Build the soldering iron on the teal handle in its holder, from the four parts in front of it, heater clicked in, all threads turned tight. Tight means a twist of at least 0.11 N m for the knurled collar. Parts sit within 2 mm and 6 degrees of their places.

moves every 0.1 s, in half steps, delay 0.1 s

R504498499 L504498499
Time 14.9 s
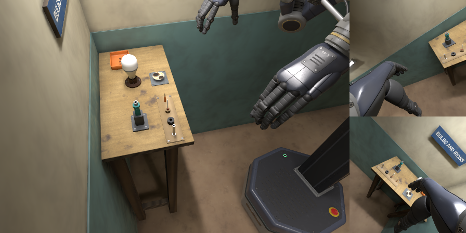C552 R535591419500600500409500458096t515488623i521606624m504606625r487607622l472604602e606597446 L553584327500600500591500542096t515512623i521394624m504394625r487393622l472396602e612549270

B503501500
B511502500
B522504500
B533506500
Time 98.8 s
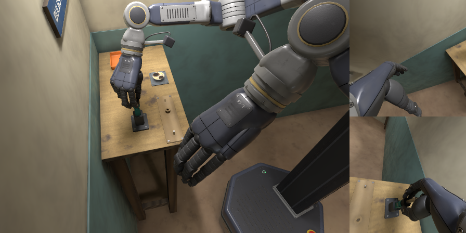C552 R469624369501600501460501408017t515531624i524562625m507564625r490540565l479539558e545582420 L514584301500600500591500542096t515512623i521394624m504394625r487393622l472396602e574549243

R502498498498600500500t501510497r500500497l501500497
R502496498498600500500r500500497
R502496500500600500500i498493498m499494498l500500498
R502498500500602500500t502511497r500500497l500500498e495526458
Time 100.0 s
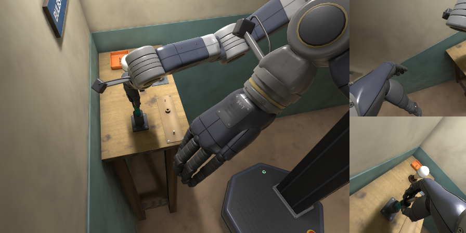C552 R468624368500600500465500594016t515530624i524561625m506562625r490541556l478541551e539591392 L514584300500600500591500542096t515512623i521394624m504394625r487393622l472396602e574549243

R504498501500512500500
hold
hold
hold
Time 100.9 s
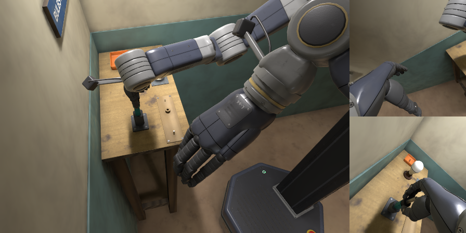C552 R468624368500600500476500597016t515530624i524561625m506562625r490543556l478541551e536589388 L514584300500600500591500542096t515512623i521394624m504394625r487393622l472396602e574549243

R502498500500486500500t500503499i500498499m500499499
R502496500500454500500t500499500i500501500m500501500
R502496502500420500500t500498500i500502500m500502500e540524559
R504498501500406500500t500497500i500503500m500503500
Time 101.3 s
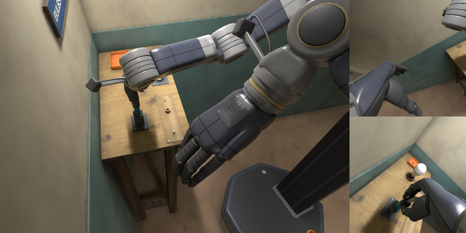C552 R468624368500600500460500592018t515529624i524562625m506563625r490543556l478541551e539590391 L514584300500600500591500542096t515512623i521394624m504394625r487393622l472396602e574549243

R506498501500404500500t500496500i500504500m500504500e556522567
R504498499498402502500
R502498500498402500500t500499500i500504500r500498502l500499502e550508558
R502498500500402500500m500501500r500499504l500499503
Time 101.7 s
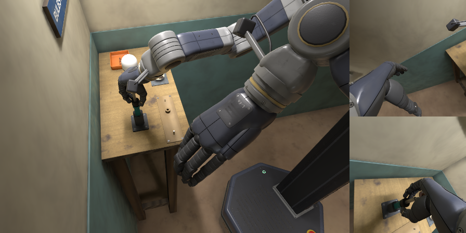C552 R468624368500600500409500542026t515525624i524566626m506567625r490543556l478541551e551595406 L514584301500600500591500542096t515512623i521394624m504394625r487393622l472396602e574549243

R502498500500402502500m500501500r500497505l501498506e524486552
R502498500498402502500r500499506l500500504
R502498502498404500500l500500502
R502498502500404500500r500500504l500500502
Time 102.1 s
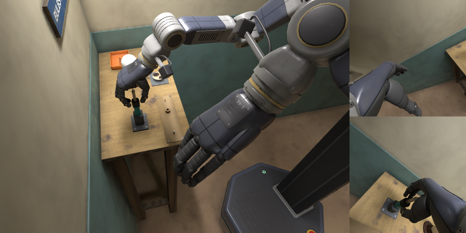C552 R468624368500600500405500469028t515525624i524568626m506568625r490540561l478540556e557593417 L514584300500600500591500542096t515512623i521394624m504394625r487393622l472396602e574549243

R502498502500402500500
R502498500500402498500r500500502
R502496500500402498500r500500502l500500502
R502496498498402500500
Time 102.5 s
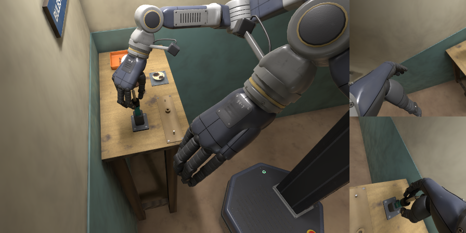C552 R469624369500600501450501413028t515525624i524568626m506568625r490540565l478540558e549584422 L514584301500600500591500542096t515512623i521394624m504394625r487393622l472396602e574549243

R502496498498402500500l501500501
R504496499500402500500l501499501
R504496499500408502500
R503496497498444502500
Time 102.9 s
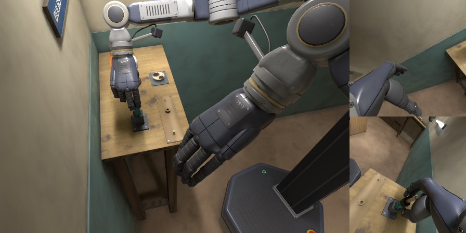C552 R468624369501600501522500403028t515525624i524568626m506568625r490540566l479539559e532572412 L514584301500600500591500542096t515512623i521394624m504394625r487393622l472396602e574549243

R504498499500480500500
hold
hold
hold
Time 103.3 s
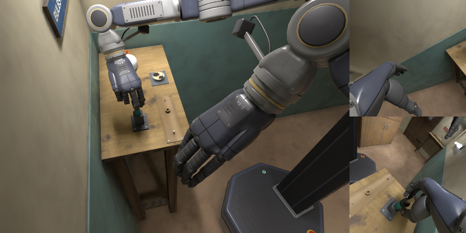C552 R468624368500600500547500412028t515525624i524568626m506568625r490540566l479539560e527567405 L514584300500600500591500542096t515512623i521394624m504394625r487393622l472396602e574549243

hold
hold
R503500497
hold
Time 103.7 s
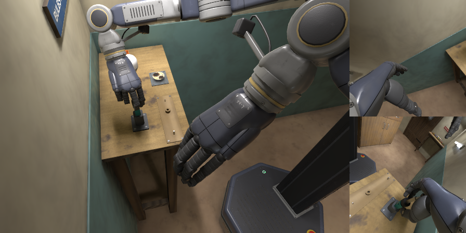C552 R468624368500600500546500411028t515525624i524568626m506568625r490540566l479539560e527567405 L514584300500600500591500542096t515512623i521394624m504394625r487393622l472396602e574549243

hold
hold
R504498499500502500500t500504500i500494500m500495500
R504498499500504500500
R504498499500508500500t500504500i500494500e504496509
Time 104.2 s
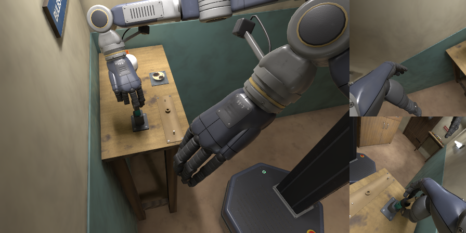C552 R468624368500600500545500411024t515527624i524566626m506566625r490540566l479539560e527567405 L514584301500600500591500542096t515512623i521394624m504394625r487393622l472396602e574549243

R504498499500516502500t500504500i500494500m500495500e511504520
R504498501500550502500t500499500i500494500m500495500
R504498501500586500500i500499500m500498500
R502498502500604500500t501505499i499498499m500499499r500500499l500500499
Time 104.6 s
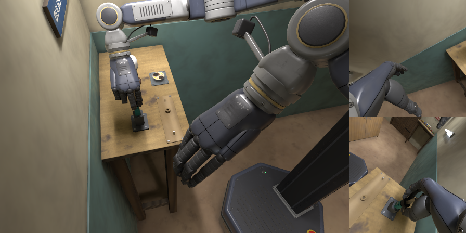C552 R468624368500600501519501402018t515528625i524561626m506562626r490540566l479539560e531571412 L514584300500600500591500542096t515512623i521394624m504394625r487393622l472396602e574549243

R502498502500608500500t502511498i499497498m500497498r500500497l500500498e582558545
R502498500500604500500t501513497i498493498m500494497l501500497
R502498498498600502500t501510497r500500497
R502498498498598502500r500500497l501501497
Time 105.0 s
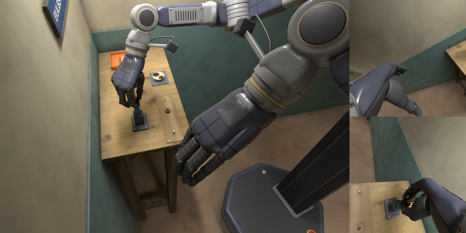C552 R469624368501600501444501417017t515531624i524561626m506563625r491540564l479539557e549583422 L514584301500600500591500542096t515512623i521394624m504394625r487393622l472396602e574549243

R502498498500596500500i499493497e530532487
R502498500500598500500r500500497l500500498
R502498500500602500500i499494498r499500497l500500498
R502498500500604500500e478520448
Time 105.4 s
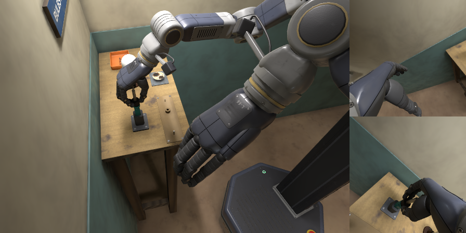C552 R469624368500600500403500477016t515530624i524560625m506562625r491540561l479539555e557592419 L514584300500600500591500542096t515512623i521394624m504394625r487393622l472396602e574549243

R502498500502606500500m500495498r500501497l500501498
R500500500502608500500
R502500500502608500500e435484431
R502500502502608500500r499501498l500501499
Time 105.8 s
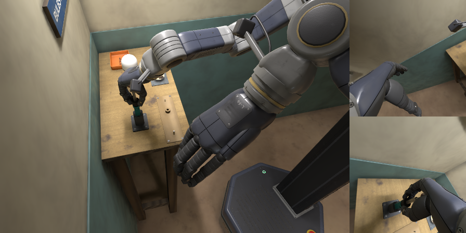C552 R468624368500600499416500554017t515530624i524560625m506562625r491541558l479540553e550595406 L514584300500600500591500542096t515512623i521394624m504394625r487393622l472396602e574549243

R502498502502608500500
R504498499502584500500
R503498497500540500500t501511497r500502499l500501499
hold
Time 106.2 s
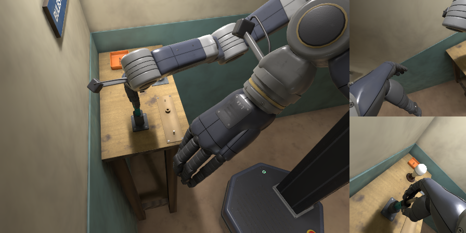C552 R468624368500600500468500595017t514530624i524560625m506563625r490541556l478541552e538590391 L514584300500600500591500542096t515512623i521394624m504394625r487393622l472396602e574549243

hold
hold
hold
R504498499500496500500t501505499i500498499m500497499e495494505
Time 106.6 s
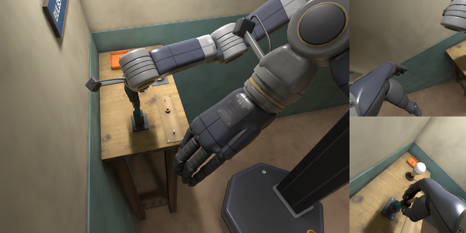C552 R468624368500600500469500595017t514530624i524560625m506563625r490543556l478542551e537589390 L514584301500600500591500542096t515512623i521394624m504394625r487393622l472396602e574549243

R504498501500486500500t500499500i499500500m500499500
R502498502500450500500t500498500i500502500m500501500
R502498502500412500500t500497500i500503500m500503500
R504498501500396500500t500497500i500504500m500505500e558524575
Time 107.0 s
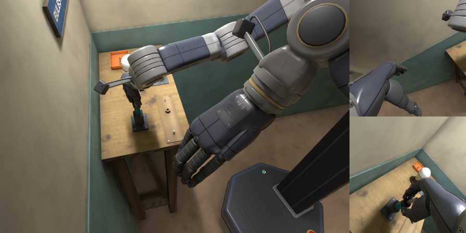C552 R468624368500600500445500583020t514528624i524561626m506563625r490543556l478542551e540590394 L514584300500600500591500542096t515512623i521394624m504394625r487393622l472396602e574549243

R504498499500392500500t500497500i500504500
R502498500500392500500m500503500e554510568
R502498500498394502500t501500500i500504500r500499502l500499501
R502496500498396502500r500497503l501497503e530484559
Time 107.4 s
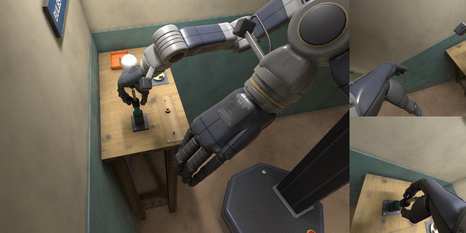C552 R469624368501600500401501517027t513525624i524566626m506568625r490543556l478542551e552595410 L514584301500600500591500542096t515512623i521394624m504394625r487393622l472396602e574549243

R502496500500396500500r500498506l500499504
R502496502500398500500r500499504l500499503
R502498502498402500500r500500503l500501504
R500498502498404500500t501500500r500500502l501499504
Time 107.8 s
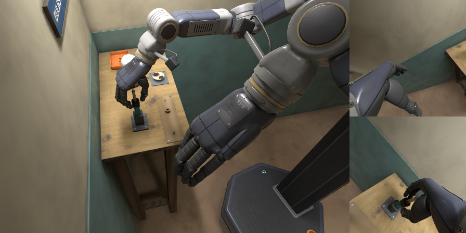C552 R469624368500600501418501443028t514525624i524568626m506569625r490541561l478540555e555589421 L514584301500600500591500542096t515512623i521394624m504394625r487393622l472396602e574549243

R500496500498402500500r500500502l501499504
R502496498500398500500r500500502
R502496498500396500500r500500502
R502496498498394500500r500500502
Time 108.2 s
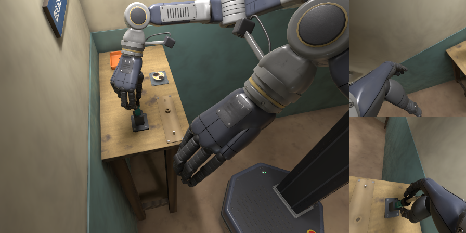C552 R469624369500600501479501402028t515525624i524568626m506569625r490540564l479539559e545580421 L514584301500600500591500542096t515512623i521394624m504394625r487393622l472396602e574549243

R504496499498394500500r500500502
R504496499500416500500
R503496497500458500500
R504498501
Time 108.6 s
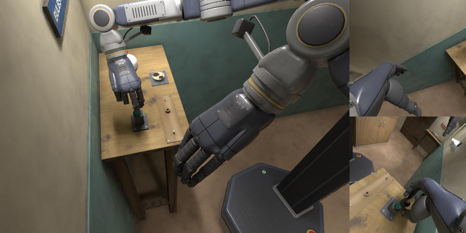C552 R468624368500600500545500411028t515525624i524569626m506569625r490540566l479539559e528568407 L514584300500600500591500542096t515512623i521394624m504394625r487393622l472396602e574549243

hold
hold
hold
R503498497500502502500t500502500i500496500m500496500
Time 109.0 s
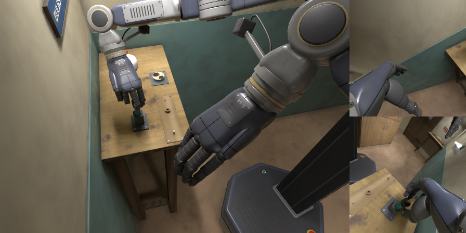C552 R468624369500600500546500411028t515525624i524569626m506569625r490540566l479539559e527567406 L514584301500600500591500542096t515512623i521394624m504394625r487393622l472396602e574549243

R503498497500504502500t500504500i500494500m500495500
R504498499500508500500m500495500e501496506
R504498499500516500500t500503501i500494500m500495500
R504498499500546500500t500503501i500494500m500494500
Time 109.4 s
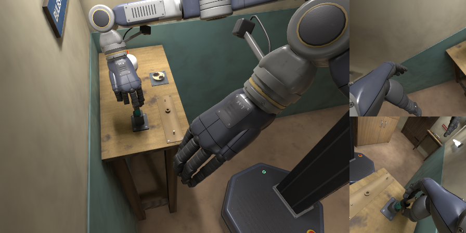C552 R468624368500600500542500409020t515528624i524563626m506564626r490540566l479539559e527567407 L514584300500600500591500542096t515512623i521394624m504394625r487393622l472396602e574549243

R504500499500578500500t500499500i500496500m500497500
R502498502500592500500t501506498i499498499m500498499e573554561
R502498502500596500500t502511496i499497498m500496497r500500497l500500498
R502500500500598500500t502514496i499496498m499493496l501500497
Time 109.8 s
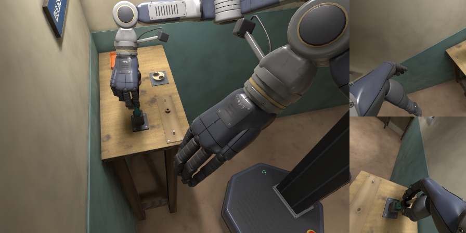C552 R469624368500600501486501401018t515529624i524560626m507564626r490540566l479539559e539576418 L514584301500600500591500542096t515512623i521394624m504394625r487393622l472396602e574549243

R502498498500598502500t501511497i499495498m499491496r500500497
R500498498500596502500t501508498i499497499r500500497l501501497e550534511
R500498500498596500500t503506499m499492497r500500497
R500498500500596500500t505508498m500491496l500500498
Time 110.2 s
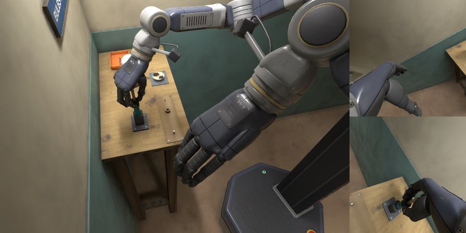C552 R469624368500600500423500436016t512531624i524560625m506563626r490540562l479540556e553586424 L514584300500600500591500542096t515512623i521394624m504394625r487393622l472396602e574549243

R502498500500590500500t506510498i499496499m500492497r500500497l500500498
R500498502500558502500l500500498
Rt505511497m499491496r500501497l500501498
R503498503502504500500l500501498
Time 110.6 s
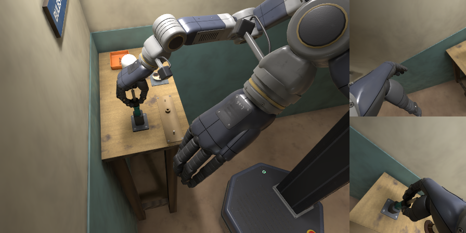C552 R468624368499600500402499483016t514530624i524559625m507563626r490540559l479540553e556592418 L514584300500600500591500542096t515512623i521394624m504394625r487393622l472396602e574549243

hold
Rr499501499l500501499
Rt503509498i499497499m500494498
R502498502500502500500t501503499i500499499m500498499r500501500
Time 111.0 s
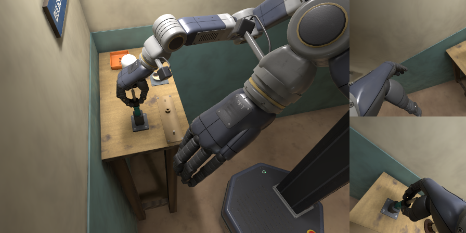C552 R468624368500600500401500483016t514530624i524560625m506563625r490541557l478541551e556592418 L514584300500600500591500542096t515512623i521394624m504394625r487393622l472396602e574549243

Rt500499500i500501500m500501500r501499501l500499501
Rt500498500i500502500m500502500
R504494501t500497500i500503500m500503500
R504474499t500496500i500504500m500504500
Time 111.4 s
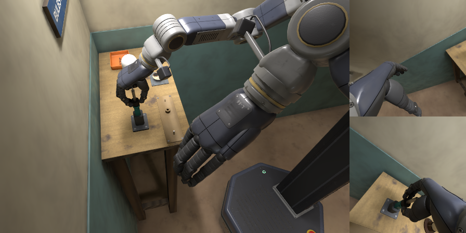C552 R468624368500600500401500484020t514528624i524562625m507565625r491541558l478540552e556592418 L514584301500600500591500542096t515512623i521394624m504394625r487393622l472396602e574549243

R503452497500498500500t501488500i500515500m500511500r500499502l500500502
R505430497t501488500i500516500m500513500r499501505l500500503e472468512
R510414500r499501505l500499503e469462517
R524412505r499500504l501498503e477466517
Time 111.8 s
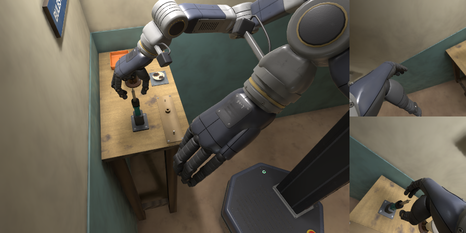C552 R469612368500600500401500483044t515517624i524576625m507576625r490541561l478540554e553589420 L514584301500600500591500542096t515512623i521394624m504394625r487393622l472396602e574549243

R541420507r500499503l501498503e490476519
R562440513r500499503e511492520
R577462515e529506520
R578480517l500501501
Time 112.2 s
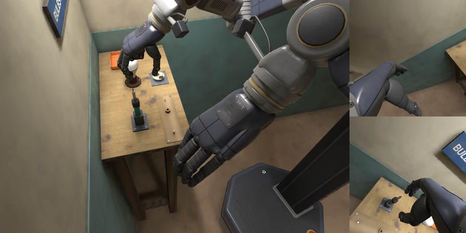C552 R479597370499600500401499483050t515514624i524579625m507579625r490540565l479538558e552584424 L514584300500600500591500542096t515512623i521394624m504394625r487393622l472396602e574549243

R567490514
R549498509l500501501
R534500507l500500501
R519500502
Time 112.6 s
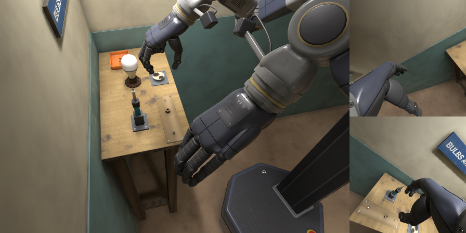C552 R492595373499600500401499483050t515514624i524579625m507579625r490540566l478539559e560588427 L514584301500600500591500542096t515512623i521394624m504394625r487393622l472396602e574549243

hold
hold
R502498500
hold
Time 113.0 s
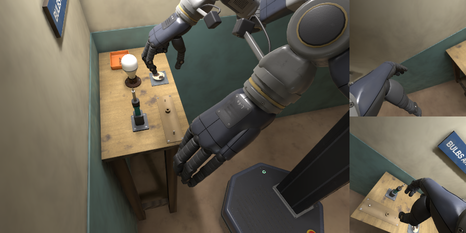C552 R493596374500600500401500483050t515514624i524579625m507579625r490540566l478539559e562588427 L514584300500600500591500542096t515512623i521394624m504394625r487393622l472396602e574549243

hold
hold
hold
hold
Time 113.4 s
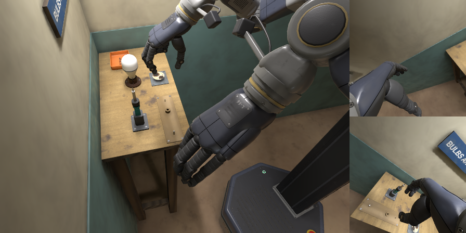C552 R493595374500600500401500483050t515514624i524579625m507579625r490540566l478539559e561588427 L514584301500600500591500542096t515512623i521394624m504394625r487393622l472396602e574549243

done
